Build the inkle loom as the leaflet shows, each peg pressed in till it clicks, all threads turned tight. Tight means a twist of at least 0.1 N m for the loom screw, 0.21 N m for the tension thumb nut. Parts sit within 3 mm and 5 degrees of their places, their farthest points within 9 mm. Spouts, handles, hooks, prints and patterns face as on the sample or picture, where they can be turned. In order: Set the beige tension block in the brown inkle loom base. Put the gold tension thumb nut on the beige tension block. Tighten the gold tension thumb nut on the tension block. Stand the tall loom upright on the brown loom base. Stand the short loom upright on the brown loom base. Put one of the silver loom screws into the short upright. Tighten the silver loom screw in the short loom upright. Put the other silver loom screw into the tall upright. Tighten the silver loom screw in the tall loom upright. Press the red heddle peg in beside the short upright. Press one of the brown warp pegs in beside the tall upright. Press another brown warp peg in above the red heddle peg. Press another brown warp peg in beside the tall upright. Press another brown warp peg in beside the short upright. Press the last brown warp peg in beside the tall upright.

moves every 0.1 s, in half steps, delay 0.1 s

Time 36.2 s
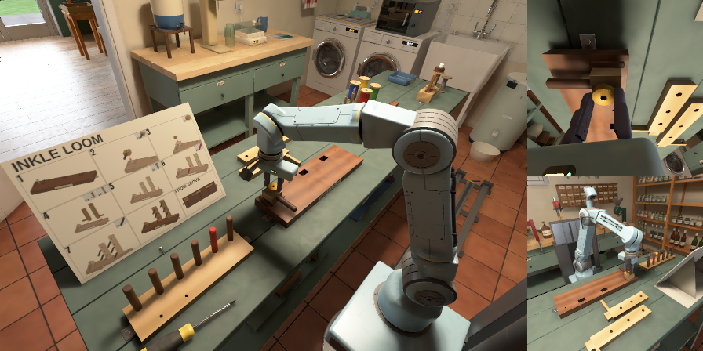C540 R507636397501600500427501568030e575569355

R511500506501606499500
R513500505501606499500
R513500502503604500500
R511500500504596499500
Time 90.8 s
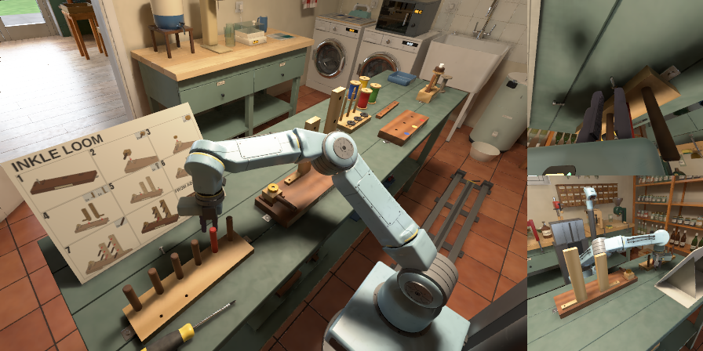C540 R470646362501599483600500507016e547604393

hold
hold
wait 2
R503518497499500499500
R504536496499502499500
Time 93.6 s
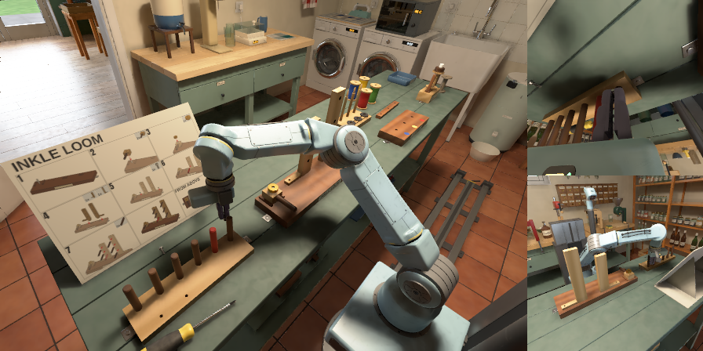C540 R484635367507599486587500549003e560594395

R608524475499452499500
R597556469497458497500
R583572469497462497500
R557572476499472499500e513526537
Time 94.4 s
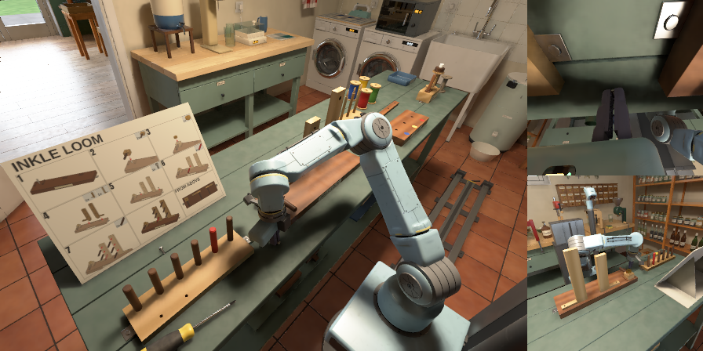C540 R512652358514599491556500583003e572597407

R500500500
hold
R500504500
R500506500
hold
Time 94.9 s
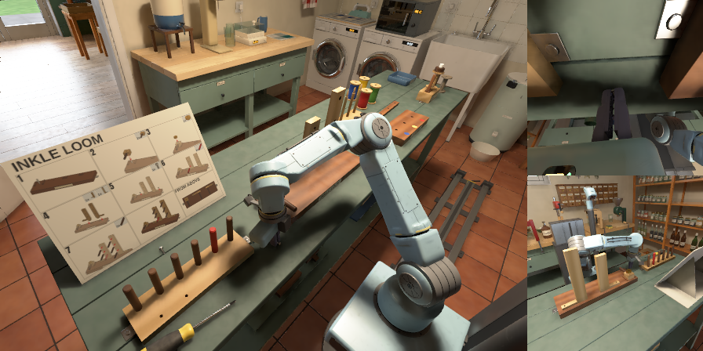C540 R512653358514599491556500583003e572597408

R500502500
hold
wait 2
R500500500500500500510
R500500500500500500507
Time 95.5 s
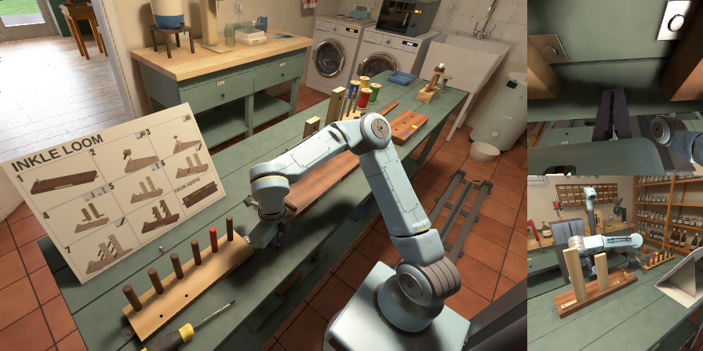C540 R512653358514599491556500583003e572597408

hold
hold
R499494501
R500484503
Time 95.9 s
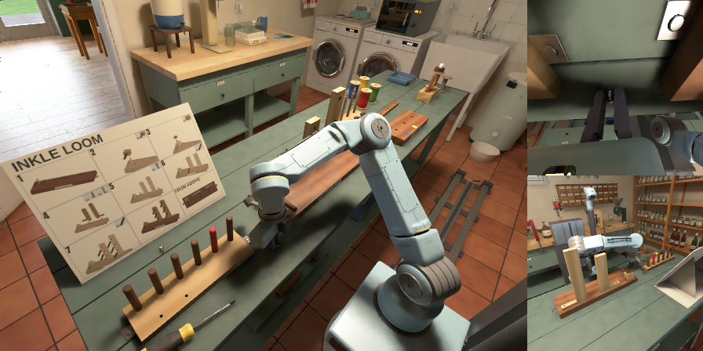C540 R512653358514599491556500583013e572597408

R501476504504500507500
R503476503512500519500
R509478497520500530500
R516480491527500540500e556462486
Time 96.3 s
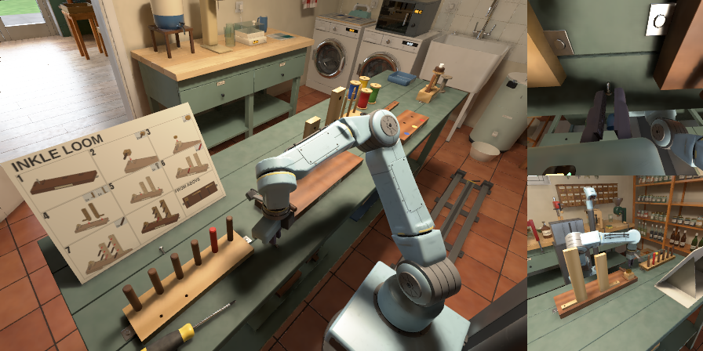C540 R513648359501600499556500583013e579591405

R522484488527500540500
R522488488524498538500
R517490489520498530500
R512492492513500523500
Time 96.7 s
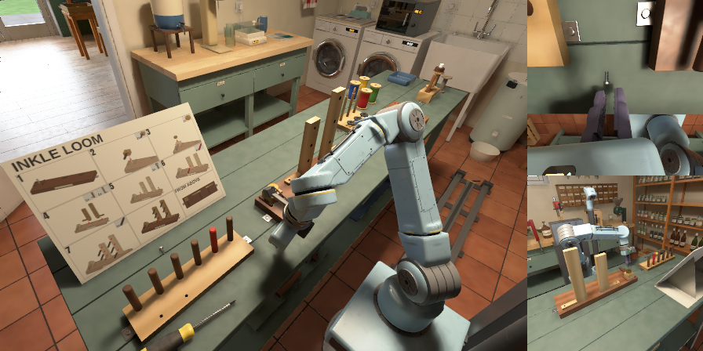C540 R517645356474595518556500583013e590584401

R506496495507500513500
hold
hold
hold
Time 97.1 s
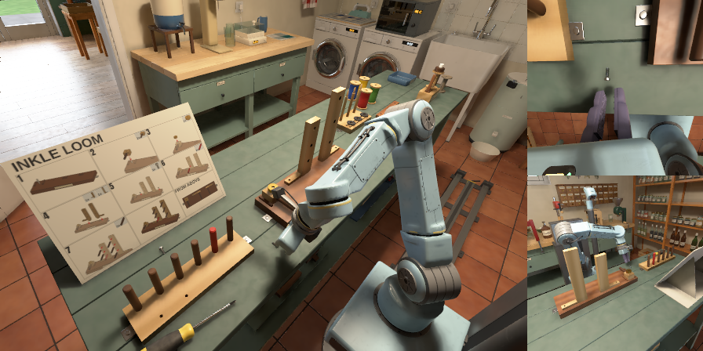C540 R518644355468593520556501583013e592583400

Re507492490
R501500501e521476470
Re528464454
Re530462447
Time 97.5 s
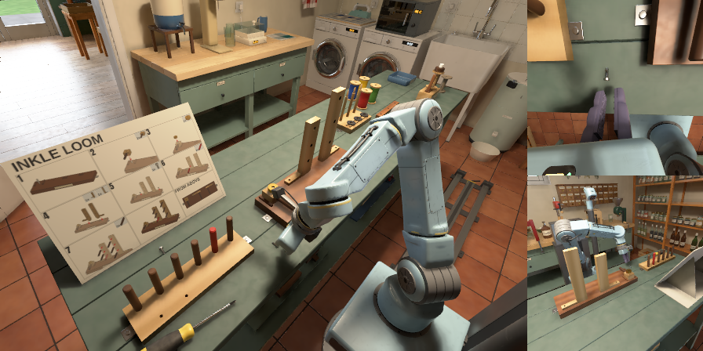C540 R518644355469593520556501583013e595578395

Re527464444
Re526466443
Re525468441
Re522472441
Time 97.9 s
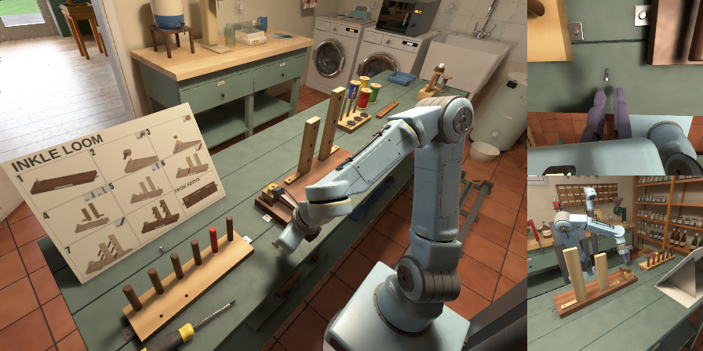C540 R518644355468593520556501583013e601571383

R501500501500502500500e519474438
Re517476440
Re515480440
Re512482442
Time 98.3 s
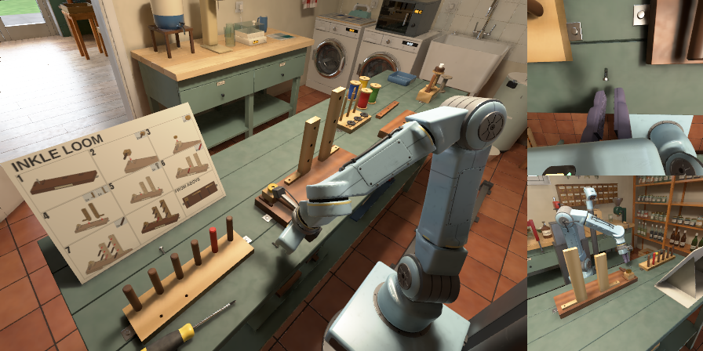C540 R518644356469593521556500583013e605565369

Re510484444
Re507488446
Re507490449
Re504492455
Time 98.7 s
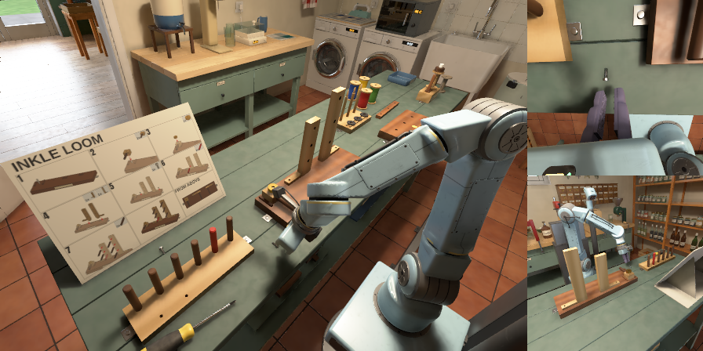C540 R518644356468593521556500583013e607562358

Re503494462
Re502496468
hold
hold
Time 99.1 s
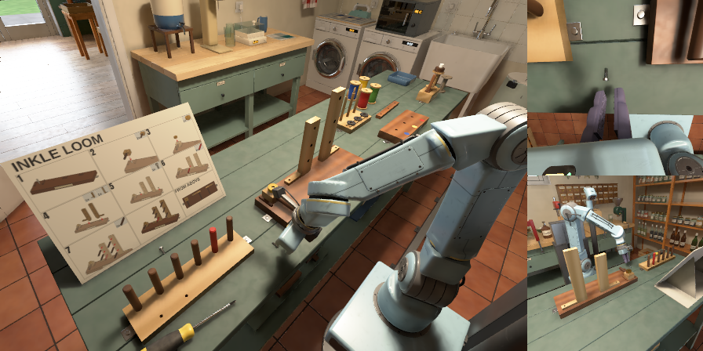C540 R518644356468593521556500583013e607562351

hold
R503500497504500504500
R507500496509500513500
R510498496514498520500
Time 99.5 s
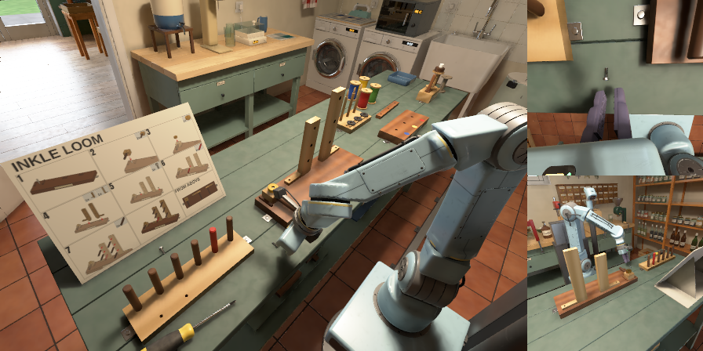C540 R519644355465590524556500583013e609562353

R509496495516498526500
R504498496518500527500
R501502499516500523509e508502506
R494508503509500513500
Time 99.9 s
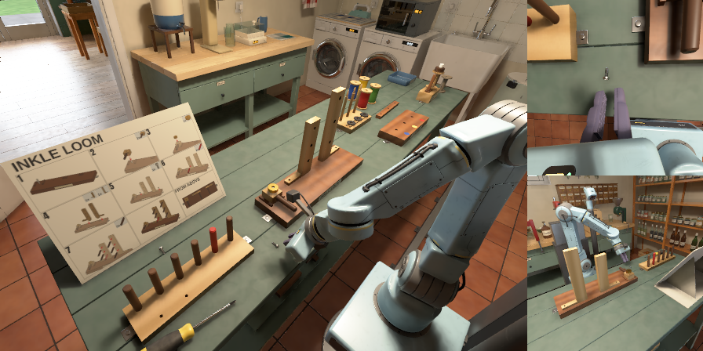C540 R520644354449579534556500583015e613562357

R491512505503500506500e487498495
R491512505e487500495
R494508503e490500498
R497504500
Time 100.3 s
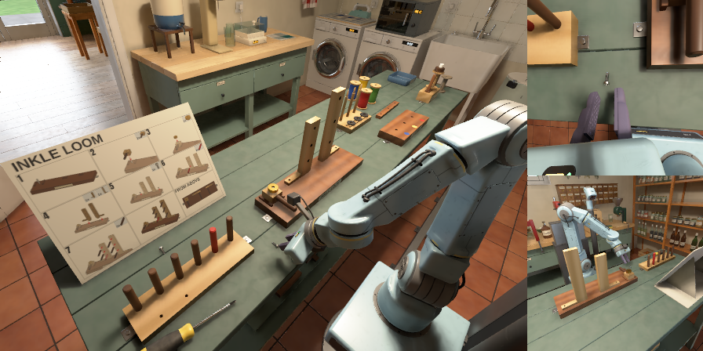C540 R518646355447577535555500583022e611562356

R499502501
R499502501
hold
hold
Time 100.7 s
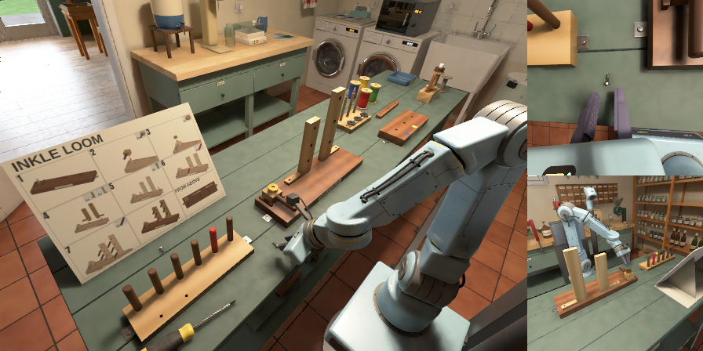C540 R518646355447577535556500583022e610562355

hold
R499502496501512501500
R495502491501524501500
R493502487503530500500
R495504491501530501500
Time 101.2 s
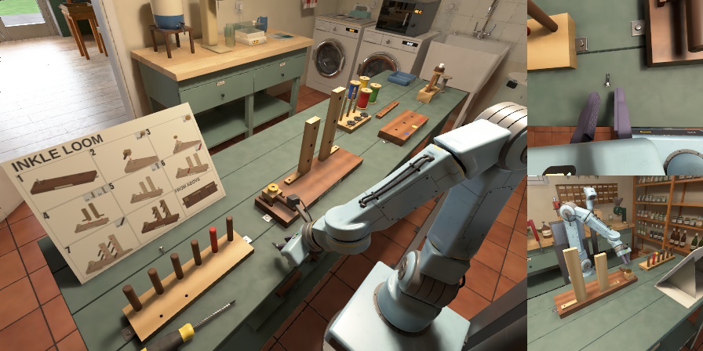C540 R517647354451577541565500576022e606561347

R493510498500518500500
R490516510
R490518512
R490518512
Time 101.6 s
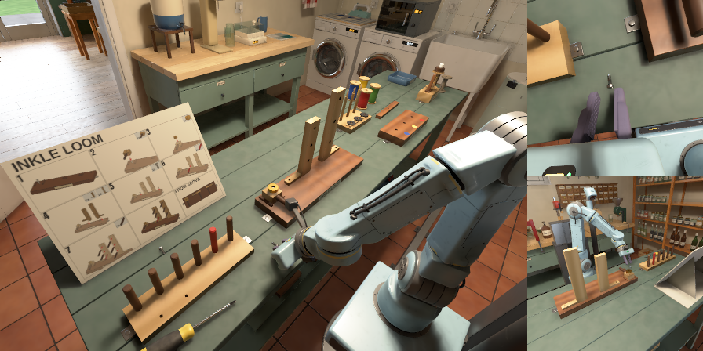C540 R515649354456577547573500569022e602561338

R488516508
R487514504
R491508503
hold
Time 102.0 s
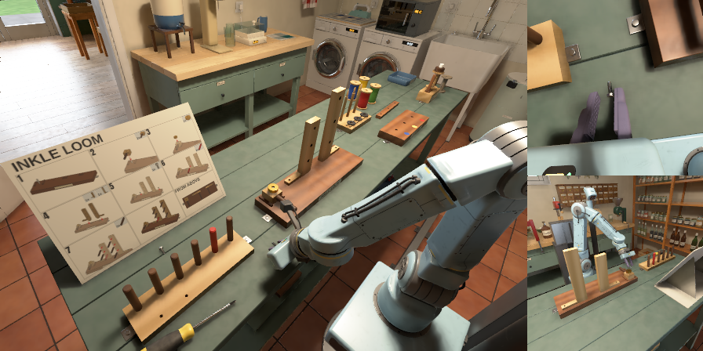C540 R513652356456577547573500569021e599562333

R497504503500500500479
hold
hold
hold
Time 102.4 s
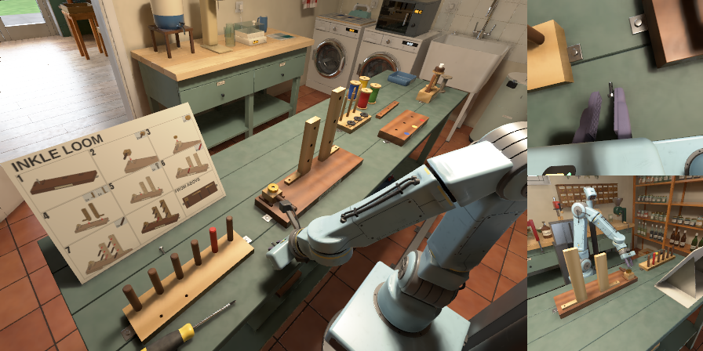C540 R512652355455577546572501569012e599562333

hold
hold
hold
hold
